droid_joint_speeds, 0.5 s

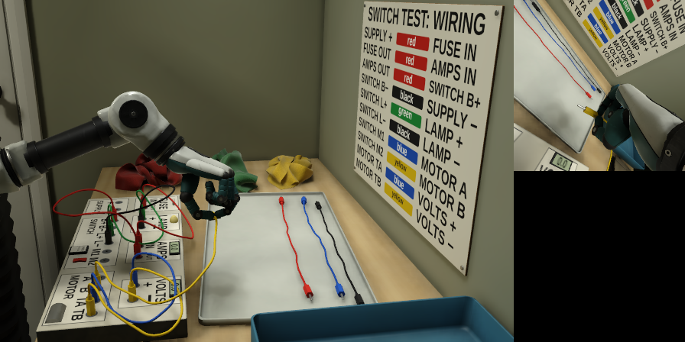R joints 20 42 91 23 -66 5, 534 -530 141, 8 -26 -96, 99 -13 11, 0, tips 17 37 106, 19 51 108, 7 45 63, -10 43 56, -22 42 51. Torso joints 348. Base. Camera 311 -1330 503, 33 89 -31, 94 -34 0

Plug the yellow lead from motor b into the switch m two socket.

[-0.10, 0.12, 0.33, -0.03, -0.07, -0.18, 1.00, 0.000, 0.000, 0.000, 0.000, 0.000, 0.000, 0.000, 0.000, 0.000, 0.000, 0.000, 0.000, 0.000, 0.000, 0.000, 0.000, 0.000, 0.000, 0.000]
